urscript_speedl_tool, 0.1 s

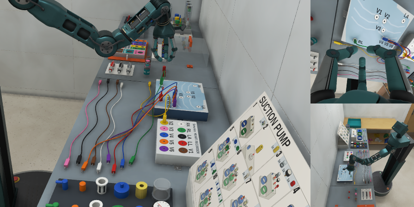R 90 521 1383, 15 98 -10, -17 -8 -98, 27, tips 0 -22 152, 19 11 153, -19 11 152. Base. Camera 705, 4 48 88, 100 -9 0

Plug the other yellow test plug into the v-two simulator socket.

speedl(in_tool([-0.039, -0.047, -0.010, 0.59, -0.02, 0.40]), a=5)
rq_move(209)
set_thumb([0.000, 0.000, 0.000])
set_index([0.000, 0.000, 0.000])
set_middle([0.000, 0.000, 0.000])
set_base([0.000, 0.000, 0.00])
